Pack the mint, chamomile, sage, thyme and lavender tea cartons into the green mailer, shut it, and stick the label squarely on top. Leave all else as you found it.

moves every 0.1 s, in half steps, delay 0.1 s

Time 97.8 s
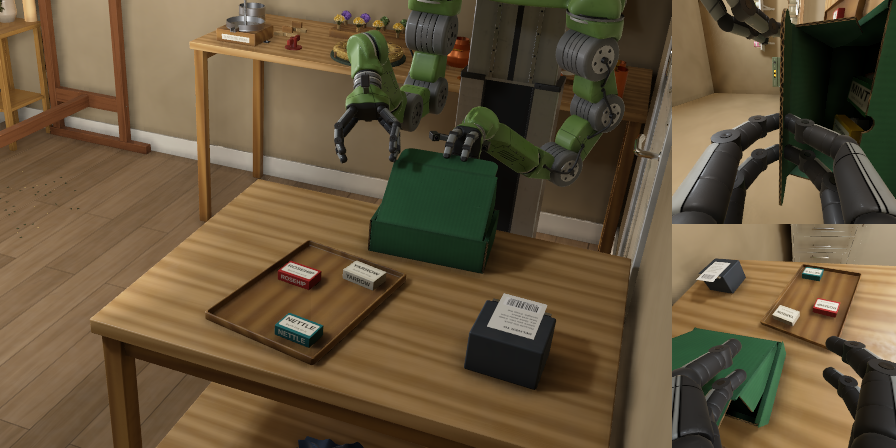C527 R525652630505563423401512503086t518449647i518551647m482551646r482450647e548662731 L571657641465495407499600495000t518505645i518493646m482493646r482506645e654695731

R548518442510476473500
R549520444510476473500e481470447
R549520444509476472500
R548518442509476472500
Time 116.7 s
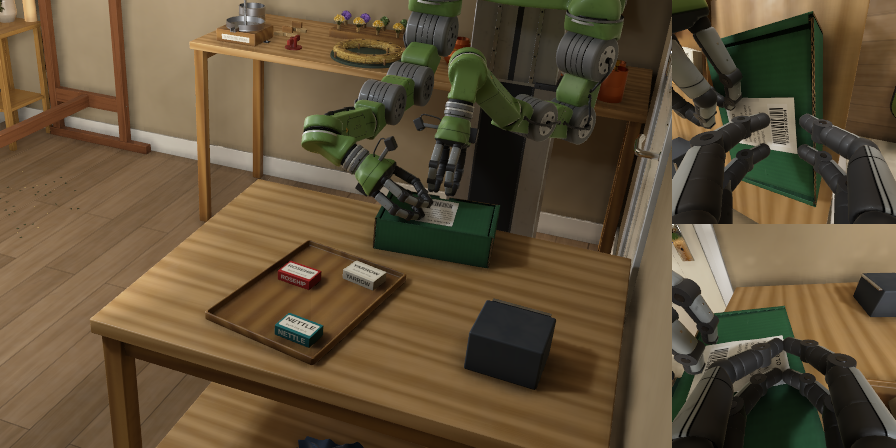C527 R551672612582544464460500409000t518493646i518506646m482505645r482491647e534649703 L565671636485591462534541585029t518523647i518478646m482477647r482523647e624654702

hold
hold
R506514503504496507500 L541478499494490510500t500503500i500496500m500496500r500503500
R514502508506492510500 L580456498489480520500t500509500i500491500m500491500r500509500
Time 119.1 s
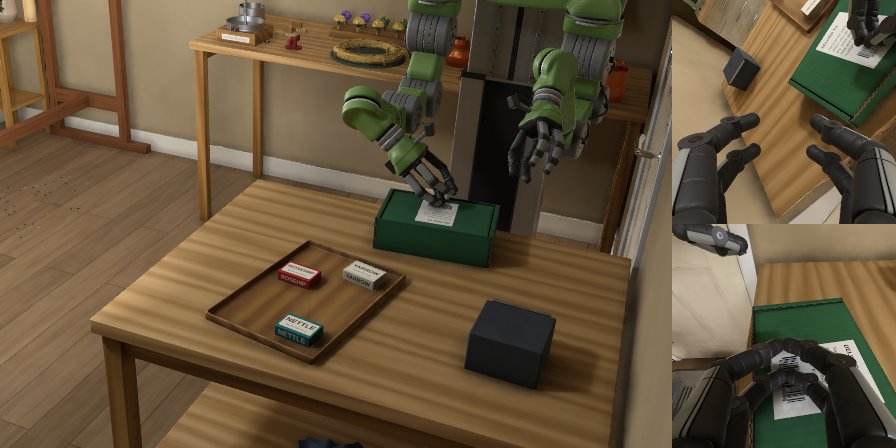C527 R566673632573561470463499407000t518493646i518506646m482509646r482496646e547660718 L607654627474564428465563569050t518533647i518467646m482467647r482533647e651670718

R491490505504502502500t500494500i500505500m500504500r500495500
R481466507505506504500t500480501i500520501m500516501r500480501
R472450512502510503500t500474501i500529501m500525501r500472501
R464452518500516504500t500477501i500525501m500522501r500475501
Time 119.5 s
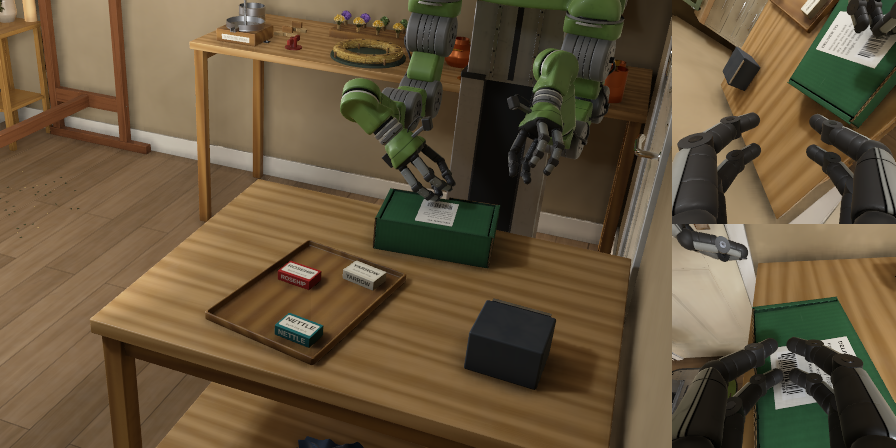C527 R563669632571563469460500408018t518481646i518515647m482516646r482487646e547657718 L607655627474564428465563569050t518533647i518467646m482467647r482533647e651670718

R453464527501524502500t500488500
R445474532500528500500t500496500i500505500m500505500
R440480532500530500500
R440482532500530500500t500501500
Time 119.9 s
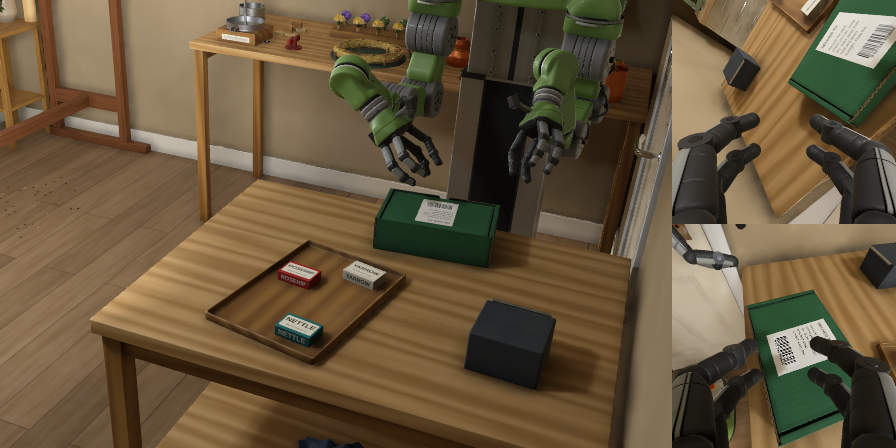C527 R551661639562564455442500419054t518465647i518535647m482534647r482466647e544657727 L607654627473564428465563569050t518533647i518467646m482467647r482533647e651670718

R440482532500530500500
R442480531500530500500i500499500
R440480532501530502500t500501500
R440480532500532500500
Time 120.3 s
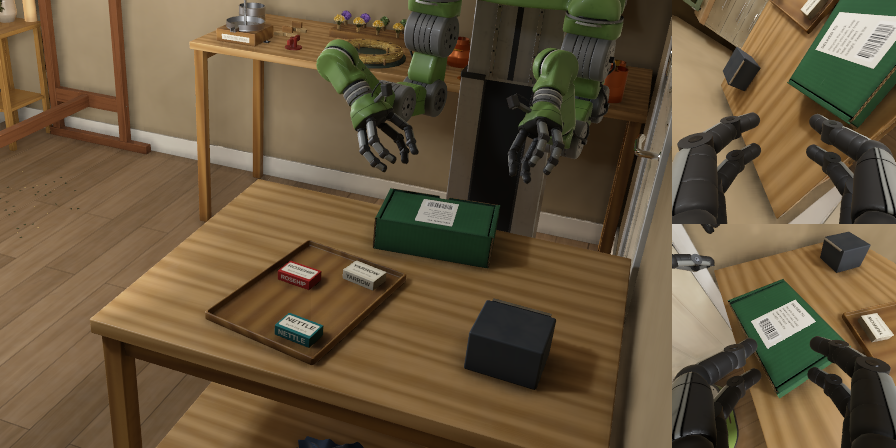C527 R539658644552564443427500432053t518465647i518534647m482534647r482466647e543658733 L607655627473564428465563569050t518533647i518467646m482467647r482533647e651670718

R442482531500532500500t500501500m500499500r500501500
R447482528500528500500t500501500
R469488518500516500500
R491496508501506502500
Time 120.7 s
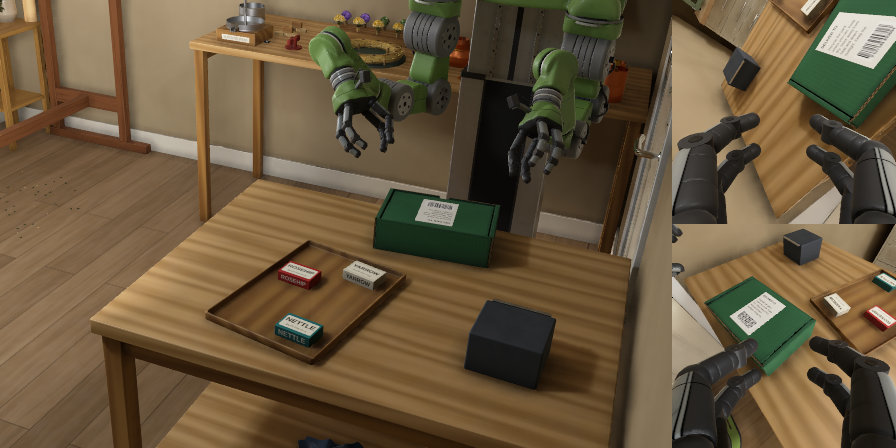C527 R526654650539564433413500450051t518467647i518534647m482533647r482467647e542659740 L607654627474564428465563569050t518533647i518467646m482467647r482533647e651670718

hold
R503500501
hold
R501498502
L502498503
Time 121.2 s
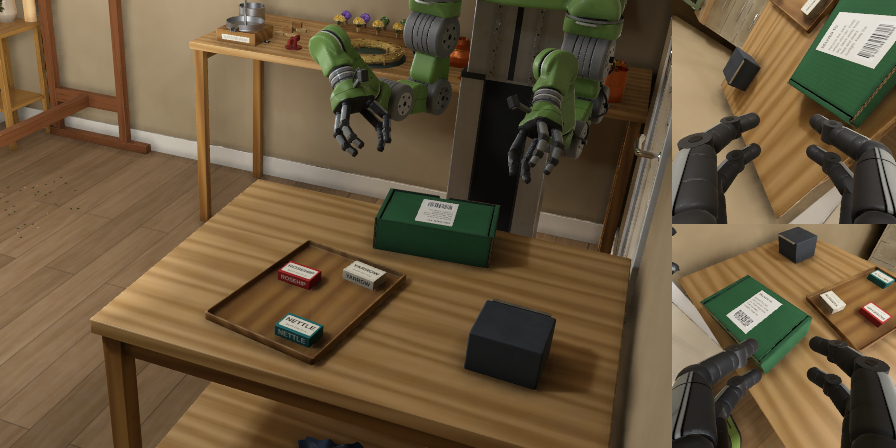C527 R526654650538564433413500451051t518467647i518534647m482533647r482467647e542659740 L607655627474564428465563569050t518533647i518467646m482467647r482533647e651670718

L503496505
hold
hold
hold
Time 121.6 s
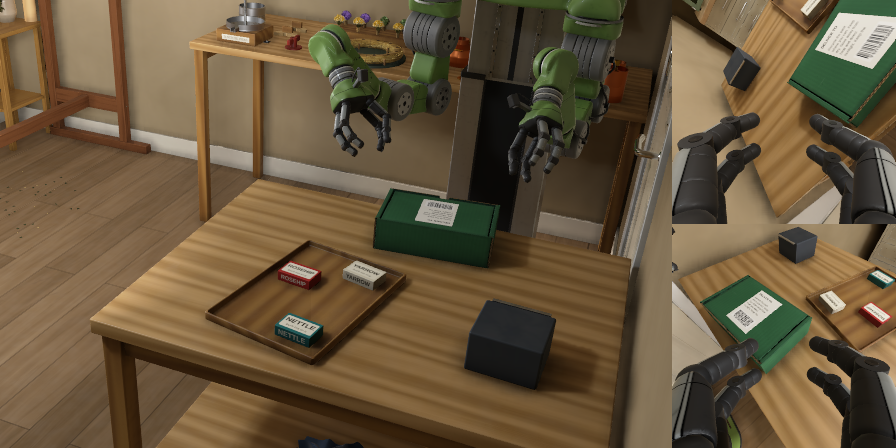C527 R526654650538564433413500451051t518467647i518534647m482533647r482467647e542659740 L608654627473564428465563569050t518533647i518467646m482467647r482533647e651670718

hold
hold
hold
hold
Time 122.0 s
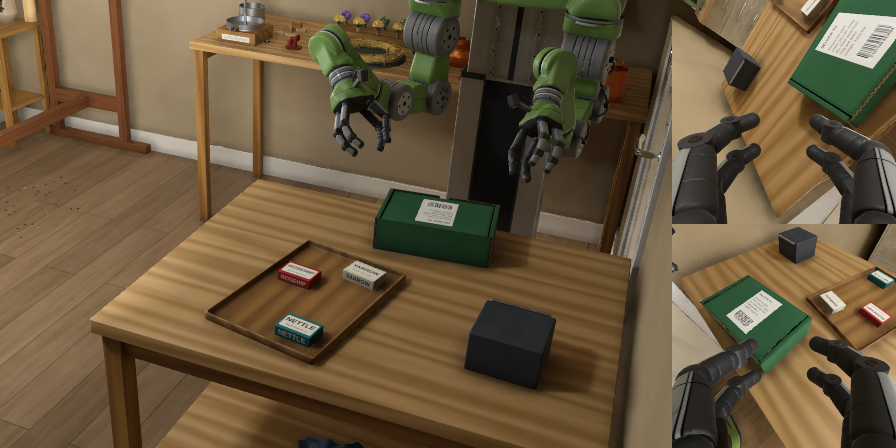C527 R526654650538564433413500451051t518467647i518534647m482533647r482467647e542659740 L608654627474564428465563569050t518533647i518467646m482467647r482533647e651670718

hold
hold
hold
hold
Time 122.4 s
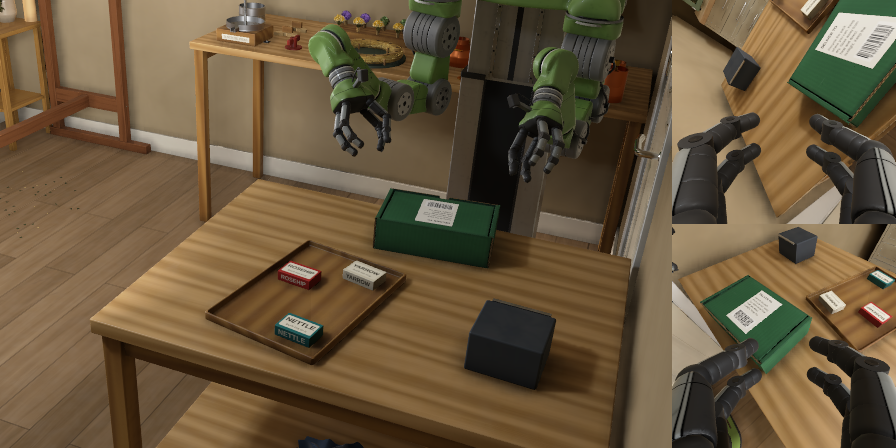C527 R526654650538564433413500451051t518467647i518534647m482533647r482467647e542659740 L608654627474564428465563569050t518533647i518467646m482467647r482533647e651670718

done
